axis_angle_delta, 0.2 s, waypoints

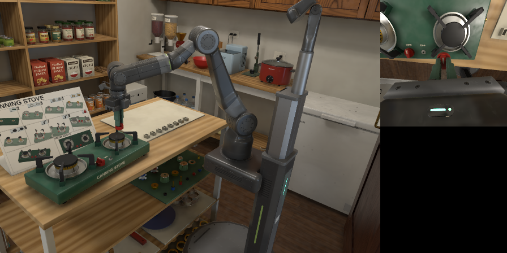R 415 442 200, 1 -1 -100, 22 -97 1, 11. Base. Camera -522 1167 732, 55 -72 -42, -78 -63 7

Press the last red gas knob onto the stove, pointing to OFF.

position: -2.8 6.7 -4.0; rotation: 0.09 0.03 -1.00 6.1; gripper: 0.0
base: 0.0 0.0 0.0
